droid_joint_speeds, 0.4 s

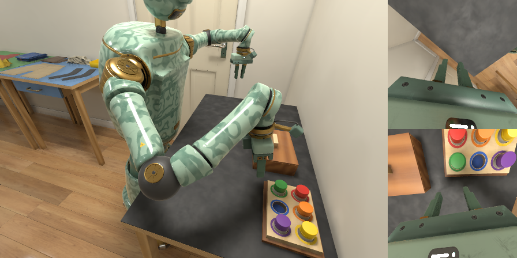R joints 69 43 -47 111 118 -138 94, 522 -233 894, 16 2 -99, 20 -98 1, 51. L joints 96 88 -72 127 140 -123 23, 375 395 949, -1 0 -100, -86 -51 1, 24. Torso joints 228. Base. Camera 464 -676 1298, -26 79 -56, 95 32 1

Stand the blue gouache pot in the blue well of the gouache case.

[0.14, -0.30, -0.31, 0.21, 0.06, -0.07, 0.40, 0.54, 0.00, 0.00, 0.00, 0.00, 0.00, 0.00, 0.00, 0.78, 0.000, 0.000, 0.000, 0.000]
